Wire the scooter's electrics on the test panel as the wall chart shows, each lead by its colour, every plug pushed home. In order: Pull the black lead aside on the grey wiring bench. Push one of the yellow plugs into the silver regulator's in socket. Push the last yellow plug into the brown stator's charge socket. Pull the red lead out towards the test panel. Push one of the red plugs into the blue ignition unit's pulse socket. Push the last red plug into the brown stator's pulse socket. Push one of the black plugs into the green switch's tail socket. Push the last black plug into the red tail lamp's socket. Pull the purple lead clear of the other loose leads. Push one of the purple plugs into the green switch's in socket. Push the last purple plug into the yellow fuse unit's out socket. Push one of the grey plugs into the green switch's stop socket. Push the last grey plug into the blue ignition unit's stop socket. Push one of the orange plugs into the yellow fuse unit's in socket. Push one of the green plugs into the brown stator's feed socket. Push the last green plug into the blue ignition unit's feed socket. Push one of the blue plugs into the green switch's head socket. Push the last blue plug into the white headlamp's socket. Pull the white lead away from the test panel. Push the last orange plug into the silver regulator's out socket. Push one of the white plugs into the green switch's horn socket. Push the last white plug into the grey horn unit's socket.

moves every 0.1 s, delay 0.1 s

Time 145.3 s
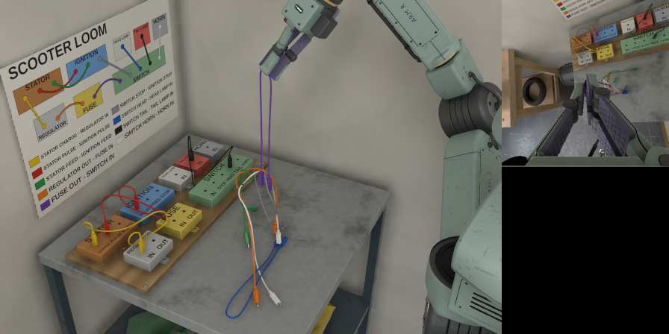C533 R508609498444583501556537575002e599628487

hold
hold
hold
hold
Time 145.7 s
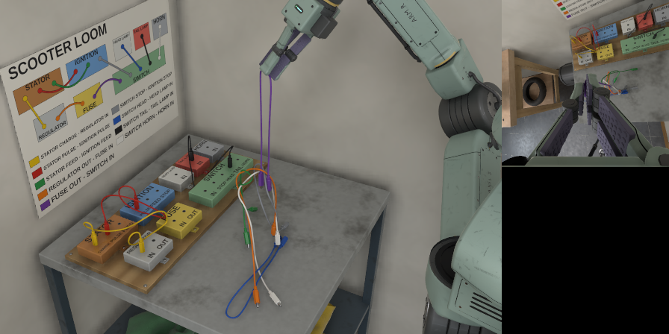C533 R508609498444583501556537575002e599628487

hold
hold
hold
hold
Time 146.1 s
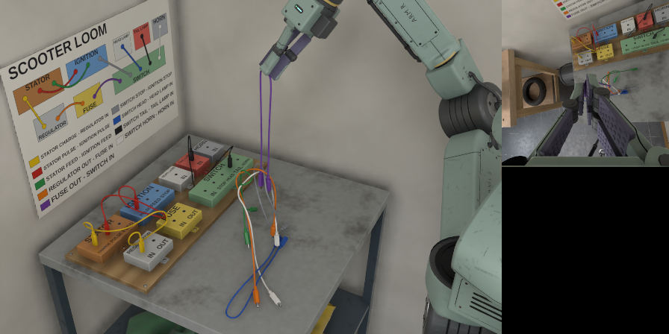C533 R508609498444583501556537575002e599628487

hold
R500521500
R500536500
R501508501
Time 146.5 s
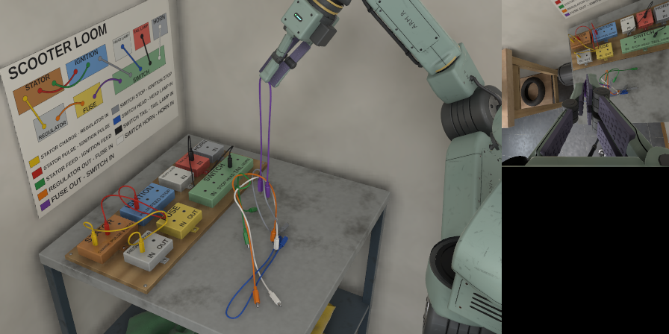C533 R508615498444583502556536575002e601630488

R501475500
R500493498
R499524500
R500507502
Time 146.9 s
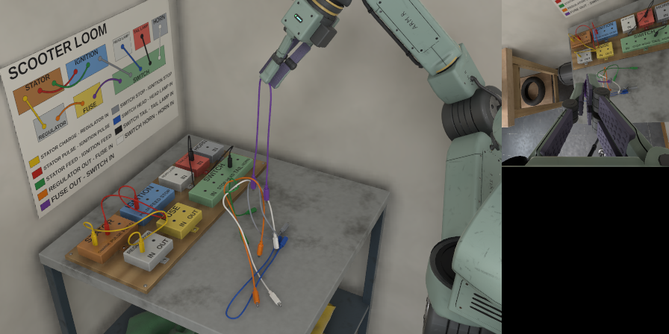C533 R508615498444583502556536575002e601630488

R501477500
R500493497
R500524500
R500508503
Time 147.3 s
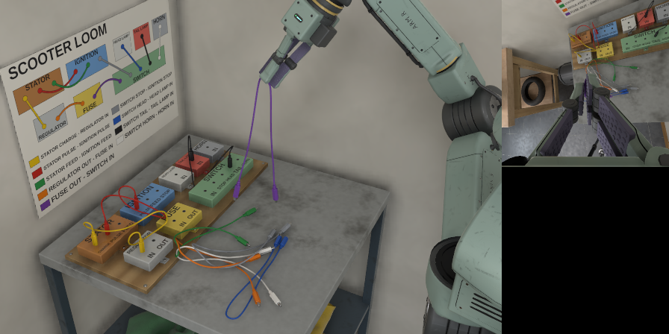C533 R508615497444583502556536575002e601630488

R501473500
R500471497
hold
hold
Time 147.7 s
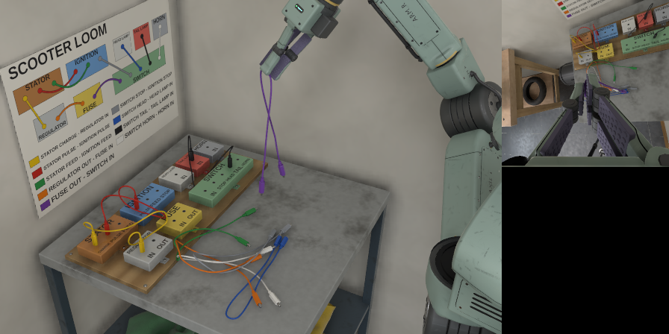C533 R508608497444583501556536575002e600628486

hold
hold
hold
hold
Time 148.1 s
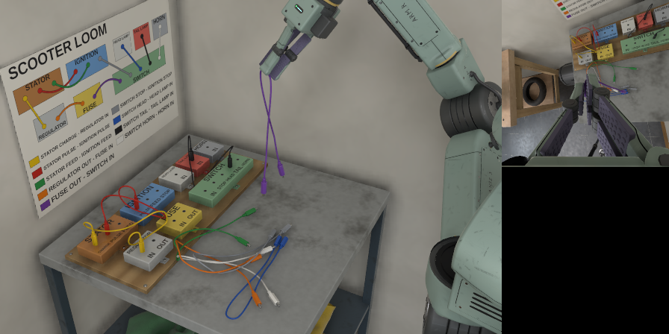C533 R508609498444583501556537575002e600628486

hold
hold
hold
hold
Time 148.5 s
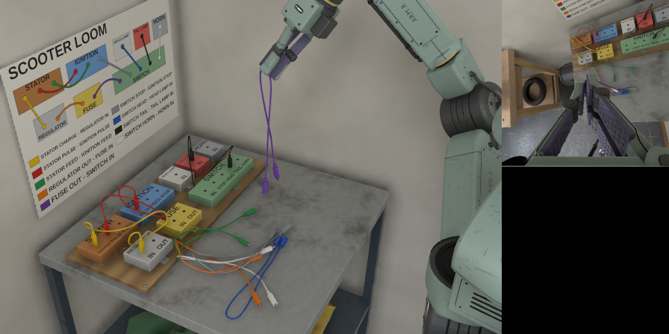C533 R508609498444583501556537575002e600628486

hold
hold
hold
hold
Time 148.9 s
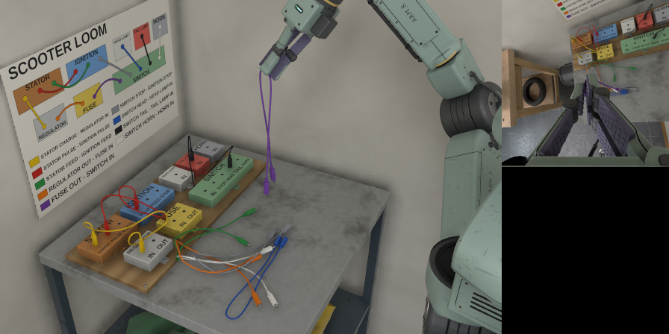C533 R508609498444583501556537575002e600628486

hold
hold
hold
hold
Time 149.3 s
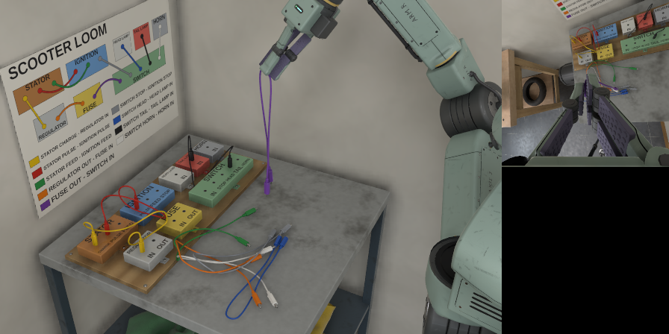C533 R508609498444583501556537575002e600628486

hold
hold
hold
hold
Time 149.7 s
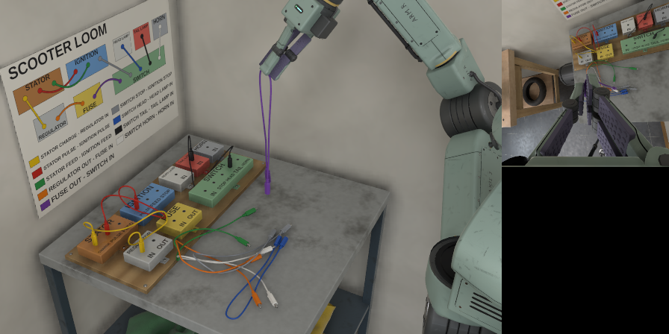C533 R508609498444583501556537575002e600628486

hold
hold
hold
hold
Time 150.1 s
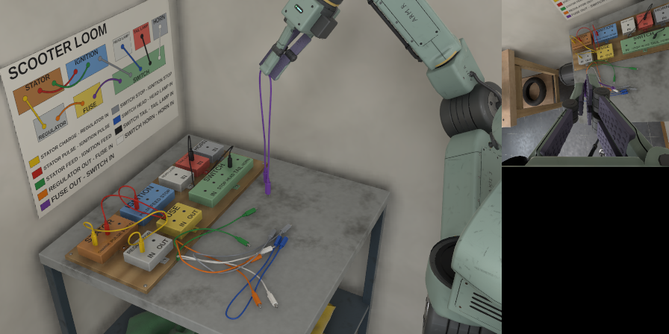C533 R508609498444583501556537575002e600628486

hold
hold
hold
hold
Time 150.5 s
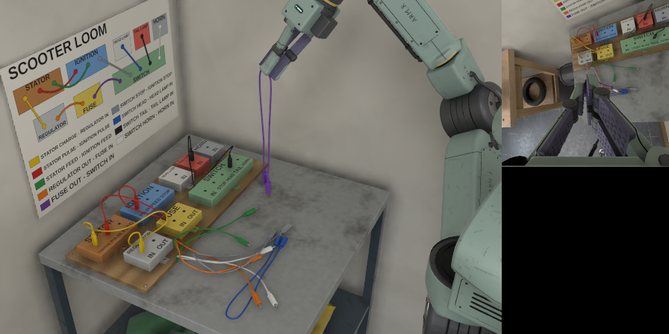C533 R508609498444583501556537575002e600628486

hold
hold
hold
hold
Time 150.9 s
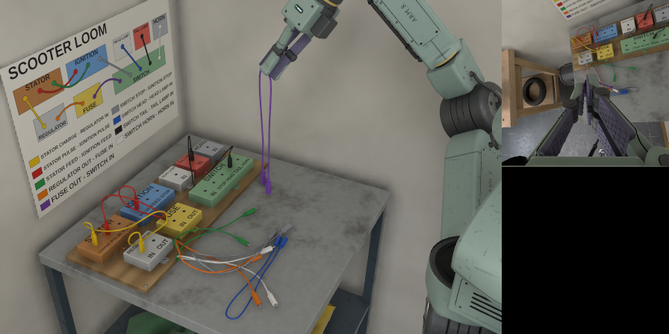C533 R508609498444583501556537575002e600628486

hold
hold
hold
hold
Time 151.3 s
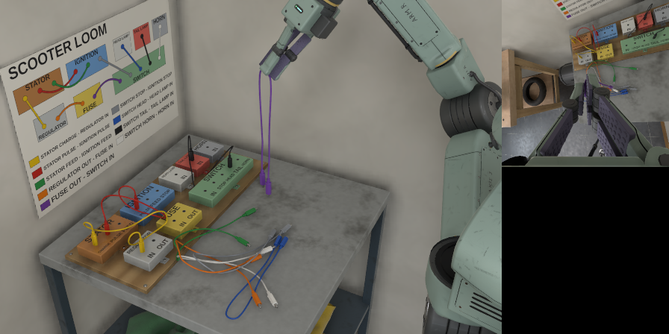C533 R508609498444583501556537575002e600628486

hold
R504500502502498500500
R508500504503496499500
R512500506505494498500
R516501508507492497500
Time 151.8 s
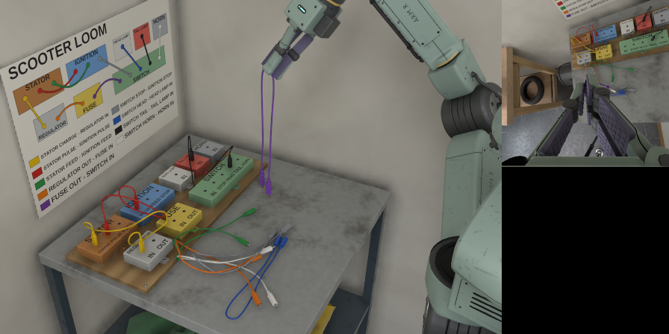C533 R510609499444583502554535577002e601628487

R521502510509489497500
R526503512510487496500
R530506514511485495500
R533508516513483494500
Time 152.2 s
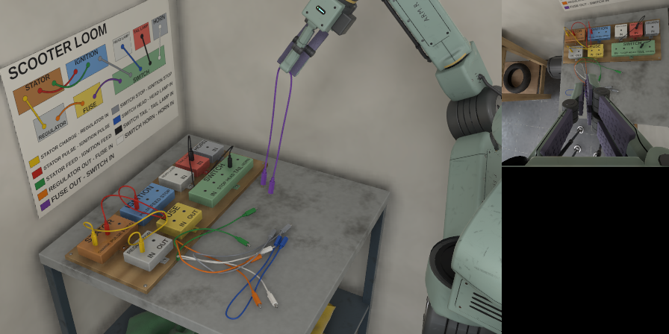C533 R519610503447585504542522588002e604630487

R537512518514480493500e519508499
R542517520515478491500e525509496
R543520520515477491500e528511494
R542523520515477491500e530512492
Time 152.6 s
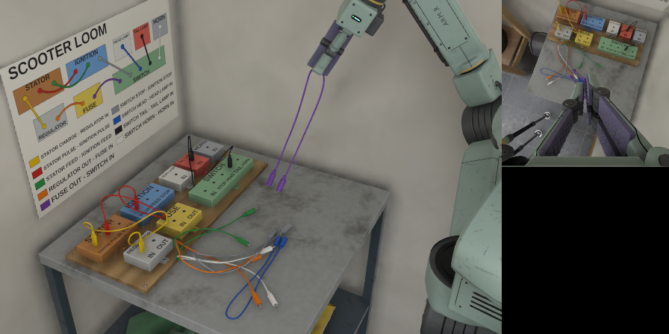C533 R535615511454588508515499599002e612634487

R543528521515477491500e532514491
R542530520514477491500e534513487
R539530518512478491500e534507481
R536530517510480491500e533502476
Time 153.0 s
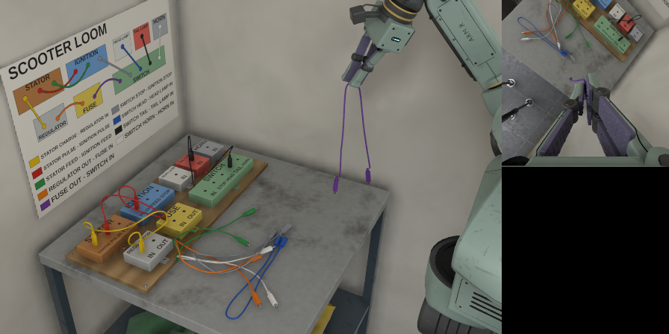C533 R553627520462591513479477595002e627640483

R530527514508483493500e527500477
R526525513508485493500e523501479
R522522510507487494500e517506487
R518519508505489495500e512511494
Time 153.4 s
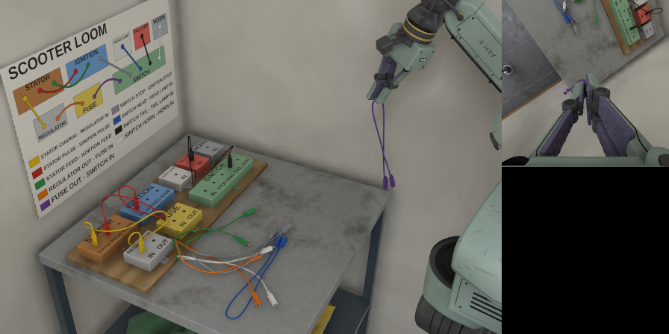C533 R567639527468593517451469582002e639641473

R514515507503492497500e509508496
R508512506502495498500e507501494
R496514507e502497496
R485519510e497500503
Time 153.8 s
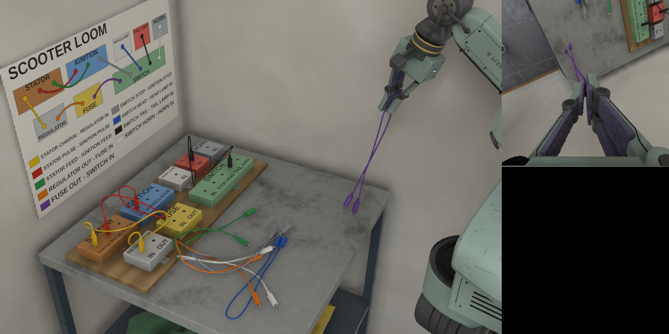C533 R573647530471594518440467573002e644644470

R475527514499500498500
R470532517499500497500
R467534518498500496500
R467534518497500496500
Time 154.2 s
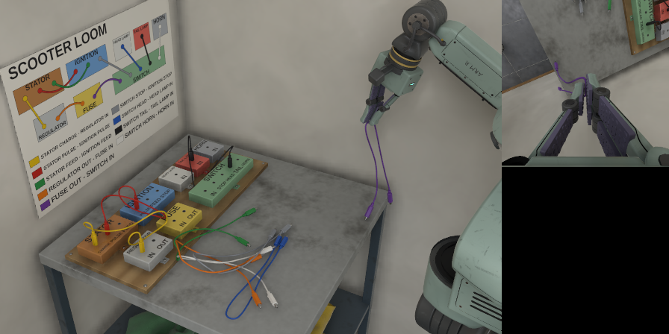C533 R564658536474595517438470573002e639645475

R467534519497500495500
R467534519497500494500
R467534518497500494500
R468534518497500495500
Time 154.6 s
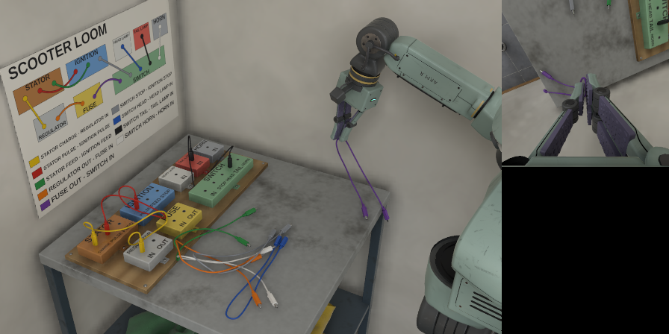C533 R549673544481598511436479574002e627647486

R468535519497500495500
R468534519497500494500
R467534519497500494500
R467534518497501495500
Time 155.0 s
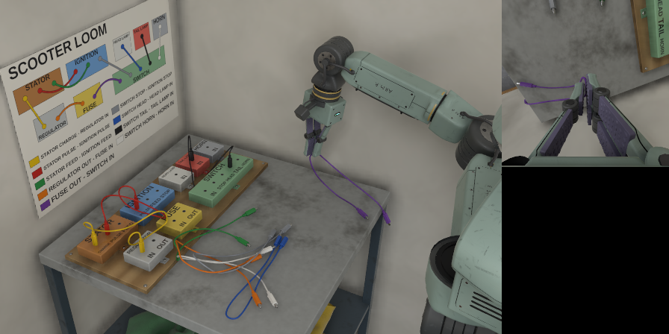C533 R535688552490599506434489575002e610651495

R468534518498501495500
R468534518498500496500
R470532517499500497500
R474529515500500498500
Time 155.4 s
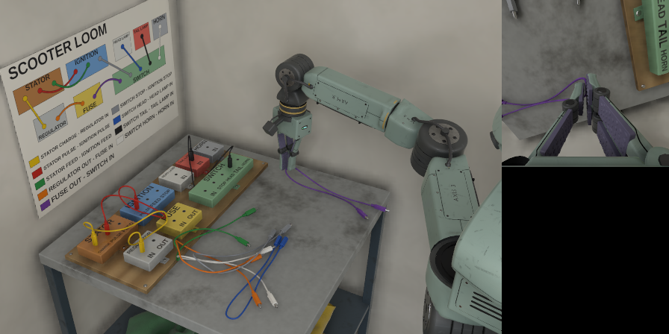C533 R521703560498600500434499575002e589657501

R481524511
R487518508
R493510505
hold
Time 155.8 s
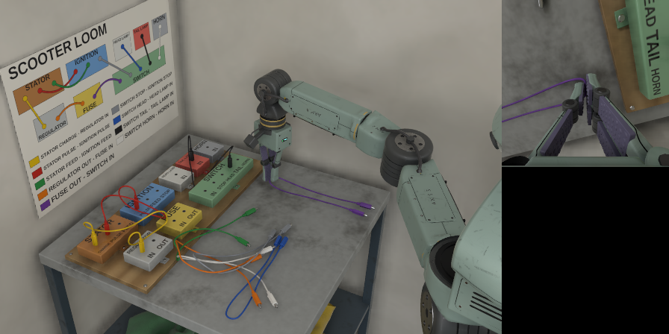C533 R512714565500600500434500575002e576663502

hold
hold
hold
R500500500499500500518
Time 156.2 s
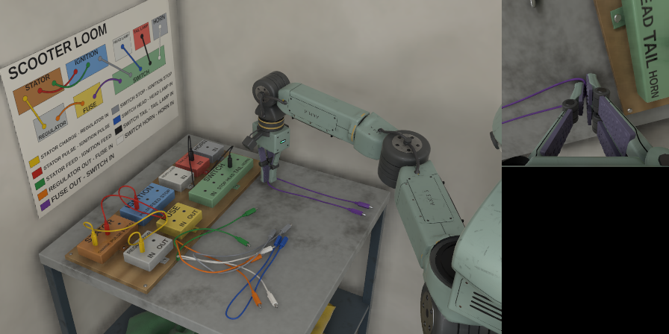C533 R511715565500600501434500575002e576663503

hold
R500500500500500500500
hold
hold
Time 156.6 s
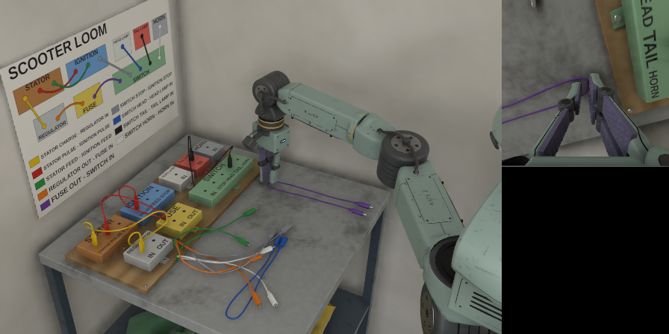C533 R511715565500600500434500575014e576663503

hold
R501492499
R505476497
R506471496
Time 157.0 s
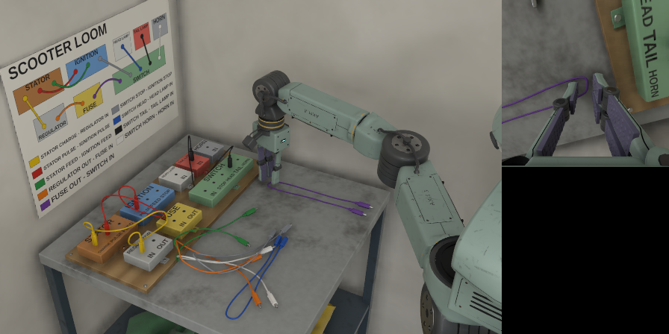C533 R511714565500600500434500575020e576663502

R503483498
hold
hold
hold
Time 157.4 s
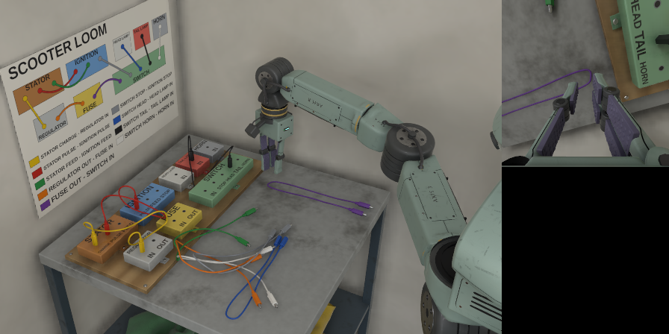C533 R513706564500600500434500575020e577659502

R513499492500509500497
R526498484500519499500
R532497481500524499500
R531497480500526500500
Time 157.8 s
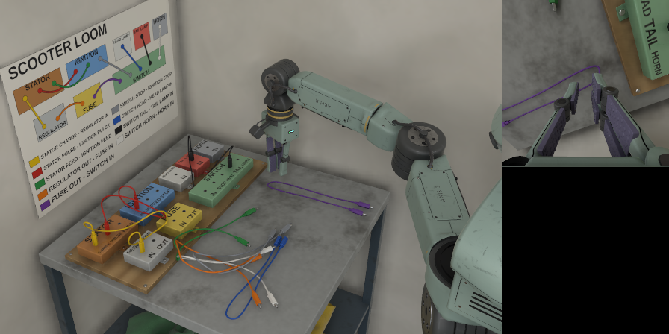C533 R518706561501600500445500583017e585658502

R531497481499526500500
R531497481499526499500
R530497481499527499500
R529498482499527499500
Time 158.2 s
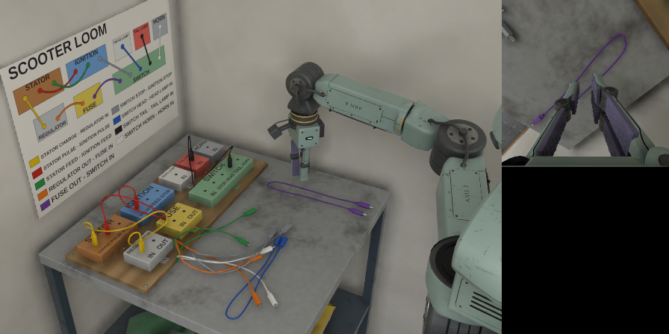C533 R532704553501600501481500598017e603655499

R529498482499527499500
R530497481499527499500
R531498481499526499500
R531501481500526499500
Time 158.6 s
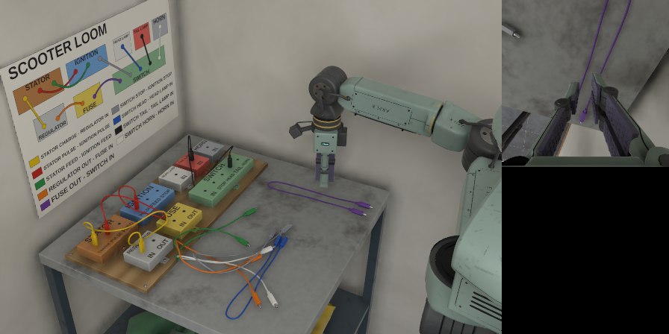C533 R545703545502600499521500598017e617652493

R530508481500523500500
R527514483499518500500
R518519489499511499500
R508518495499504499500
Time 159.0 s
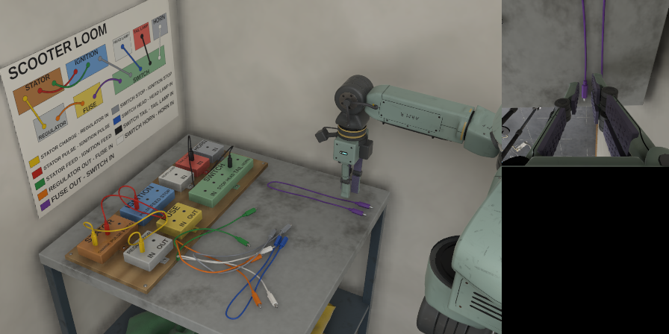C533 R558706537502600499553500585017e630651485

R502511499
hold
hold
hold
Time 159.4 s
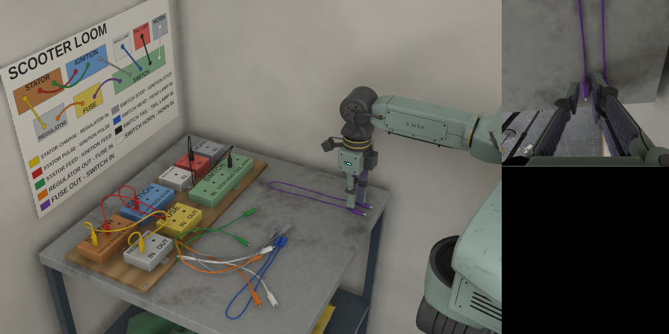C533 R560711535503600498556500583017e632653485

R499506500500498500500
R498512500500497500500
R499512500
R500509501500499500500
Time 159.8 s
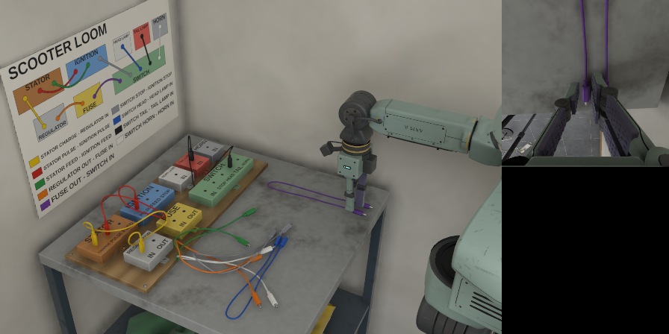C533 R559715535503600498554500584017e632654485

R500507500
R500506500
hold
R500501500
